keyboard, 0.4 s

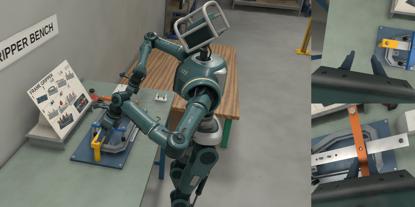R -137 925 1571, -38 92 8, 20 0 98, 25. L -197 829 1084, -40 92 -2, 25 13 96, 49. Base. Camera 1086, 2 51 86, 100 -5 0

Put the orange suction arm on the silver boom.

R> f11 x24
